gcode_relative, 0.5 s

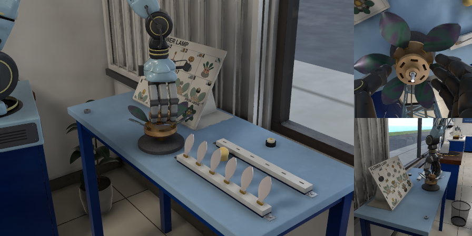R 548 0 127, -3 0 -100, -17 -99 1, 88, tips 0 -57 176, 30 53 178, 0 55 178, -30 53 178. Base. Camera 133 -1178 640, 34 85 -40, 92 -38 -3

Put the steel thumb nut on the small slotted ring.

G91 G1 X-0.7 Y-0.5 Z42.6 A0.0 B0.0 C0.0 S86.0
M100 (middle) 0.0 -1.4 0.0
